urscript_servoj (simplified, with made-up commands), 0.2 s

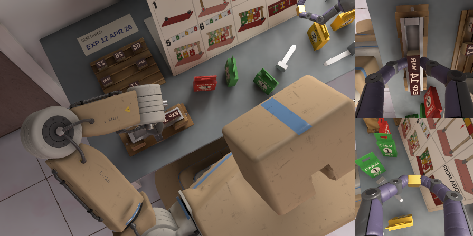R joints 29 78 -8 119 -70 26 153, 357 -300 187, 26 70 -67, 94 -35 0, 14, tips 0 -15 145, 0 15 146. L joints 122 20 -116 133 -61 10 18, 283 175 103, 0 0 -100, 100 -2 0, 14, tips 0 15 145, 0 -15 146. Torso joints 420. Base. Camera 64 221 1377, 16 -9 -98, -46 -89 0
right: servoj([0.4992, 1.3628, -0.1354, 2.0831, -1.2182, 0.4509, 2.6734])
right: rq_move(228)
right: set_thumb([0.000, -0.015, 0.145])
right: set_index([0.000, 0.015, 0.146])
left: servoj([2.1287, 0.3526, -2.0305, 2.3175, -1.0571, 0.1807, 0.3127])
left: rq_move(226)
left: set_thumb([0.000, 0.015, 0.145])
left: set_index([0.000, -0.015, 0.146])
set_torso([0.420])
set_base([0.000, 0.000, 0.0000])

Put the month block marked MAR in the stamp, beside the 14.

right: rq_move(254)
right: set_thumb([0.000, 0.005, 0.136])
right: set_index([0.000, -0.014, 0.130])
left: servoj([2.1209, 0.3426, -2.0301, 2.3125, -1.0557, 0.1728, 0.3181])
left: rq_move(254)
left: set_thumb([0.000, 0.000, 0.139])
left: set_index([0.000, 0.008, 0.135])
